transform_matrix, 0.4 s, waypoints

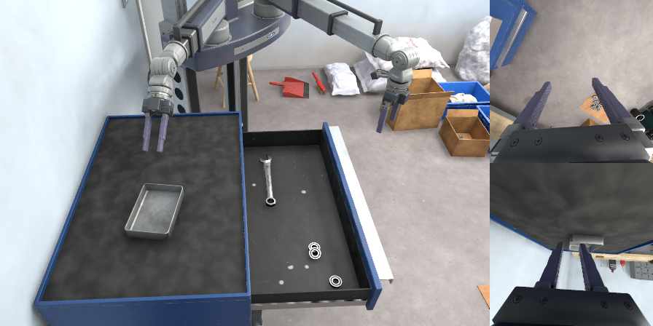R 382 -726 1032, 46 -64 -61, 81 59 -1, 30. L 773 -57 940, 0 0 -100, 0 100 0, 80. Camera 1130 -1136 1720, -51 53 -68, 73 68 -1
right matrix: -0.363 0.811 0.460 0.382 0.494 0.586 -0.643 -0.726 -0.790 -0.007 -0.613 1.032; gripper: 0.030
left matrix: -1.000 -0.001 0.001 0.773 -0.001 1.000 0.001 -0.057 -0.001 0.001 -1.000 0.940; gripper: 0.080

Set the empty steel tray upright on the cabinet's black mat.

right matrix: -0.364 0.811 0.459 0.376 0.495 0.586 -0.642 -0.718 -0.789 -0.006 -0.614 1.032
left matrix: -1.000 0.000 0.001 0.774 0.000 1.000 0.001 -0.057 -0.001 0.001 -1.000 0.941
